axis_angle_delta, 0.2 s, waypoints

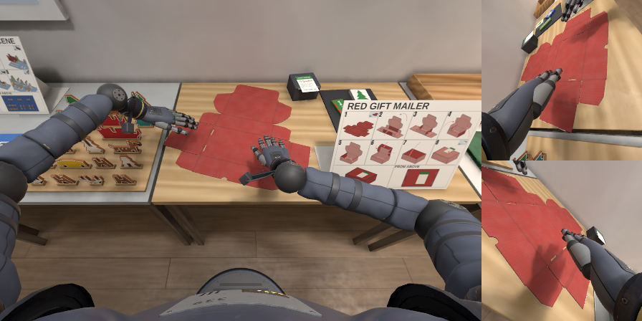R 497 -90 862, 19 -3 -98, 97 13 19, 29, tips 56 104 74, 26 142 99, 4 153 102, -18 142 101, -39 121 87. L 613 258 885, 3 5 -100, -38 92 3, 29, tips 55 -104 75, 27 -143 97, 5 -153 102, -17 -145 98, -39 -120 89. Base. Head 0 56. Camera 122 0 1448, 57 0 -82, 0 -100 0

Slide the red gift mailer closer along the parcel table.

right position: -0.1 0.0 -4.8; rotation: -0.26 0.97 0.04 0.2; gripper: 2.9; thumb: 0.0 0.0 0.0; index: 0.1 0.1 -0.2; middle: 0.0 -0.1 0.0; ring: 0.0 0.3 -0.4; little: -0.1 0.1 -0.2
left position: -0.1 0.0 -4.7; rotation: 0.22 0.98 0.00 0.1; gripper: 2.9; thumb: 0.1 0.0 0.0; index: 0.0 0.0 0.0; middle: 0.0 0.0 0.0; ring: 0.0 0.0 0.0; little: 0.0 -0.2 -0.3
base: 0.0 0.0 0.0
